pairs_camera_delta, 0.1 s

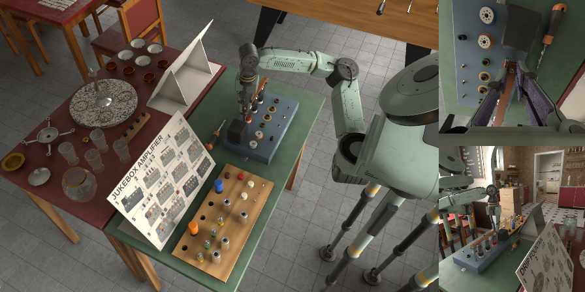R 106 -167 1419, 1 61 79, -97 -18 16, 16. Base. Camera 1189, -2 -61 -79

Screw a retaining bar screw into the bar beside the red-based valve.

position x=-3 y=+1 z=+1 rotation rx=-0.6 ry=-17.9 rz=-23.6 | base forward=+0 left=+0 turn_left=+0.0
